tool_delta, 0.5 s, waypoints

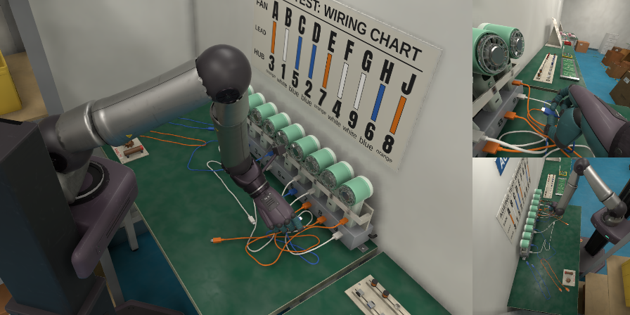R 166 833 689, 49 87 11, 39 -10 -91, 1, tips 17 35 106, 20 57 107, 7 45 63, -10 43 56, -22 42 51. Base. Camera 901, 1 66 75, 100 -1 0

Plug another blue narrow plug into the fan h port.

R547492529506502488499t502512494i502487492m500499501r500500500l501499501 B500500500
